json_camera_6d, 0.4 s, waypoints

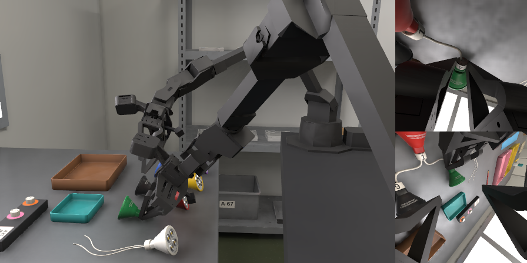R -117 64 771, -30 83 -46, 5 -47 -88, 66. L -109 163 733, -64 67 37, -14 38 -92, 16. Camera 355, 1 -97 -24
{"right": {"position": [-0.117, 0.064, 0.771], "rotation": [0.952, 0.290, -0.101, 0.050, -0.472, -0.880], "gripper": 0.066}, "left": {"position": [-0.109, 0.163, 0.733], "rotation": [0.752, 0.642, 0.149, -0.140, 0.376, -0.916], "gripper": 0.016}}

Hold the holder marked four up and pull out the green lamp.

{"right": {"position": [-0.118, 0.065, 0.770], "rotation": [0.951, 0.290, -0.102, 0.050, -0.472, -0.880], "gripper": 0.066}, "left": {"position": [-0.101, 0.140, 0.728], "rotation": [0.706, 0.707, 0.041, -0.306, 0.356, -0.883], "gripper": 0.006}}
